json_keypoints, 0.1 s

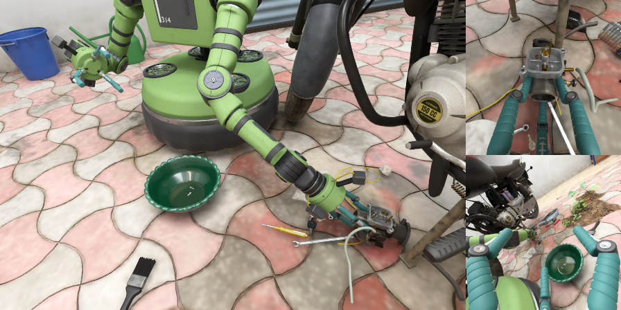R 423 -36 367, 38 92 -7, 92 -38 -1, 102. L 366 660 66, -9 80 -60, 82 40 40, 46. Camera 832 584 631, -65 -39 -65, -46 89 -7
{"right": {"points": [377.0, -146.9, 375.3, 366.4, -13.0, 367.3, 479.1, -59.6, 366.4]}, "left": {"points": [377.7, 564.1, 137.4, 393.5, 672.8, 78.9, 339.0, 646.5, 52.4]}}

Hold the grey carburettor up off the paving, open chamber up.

{"right": {"points": [376.9, -147.1, 375.4, 366.3, -13.2, 367.5, 479.0, -59.8, 366.5]}, "left": {"points": [384.0, 533.2, 157.9, 407.9, 641.3, 103.7, 359.4, 625.5, 80.0]}}
